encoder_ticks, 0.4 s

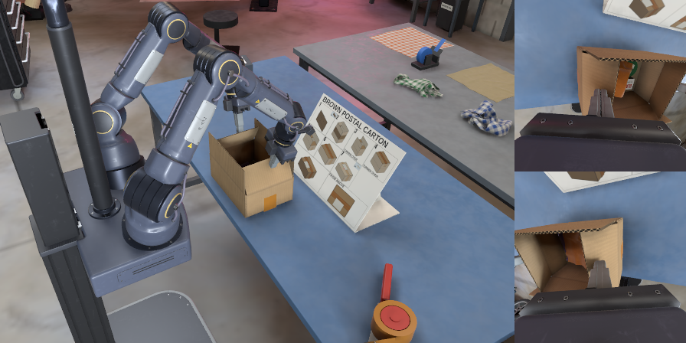R joints -34 50 -35 91 34 53 -13, 501 -51 174, -5 34 -94, -1 -94 -34, 0. L joints -23 46 -40 91 32 58 -28, 502 173 175, -6 -33 -94, -1 -94 34, 0. Torso joints 590. Base. Camera -162 -1078 1083, 40 68 -61, 86 -50 1
1663,2622,1651,3081,2434,2646,1899,0,1787,2574,1591,3084,2413,2711,1735,0,590,0,0,2048

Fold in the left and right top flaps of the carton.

1655,2656,1673,3073,2454,2618,1910,4,1774,2601,1610,3092,2436,2678,1742,5,591,0,0,2048
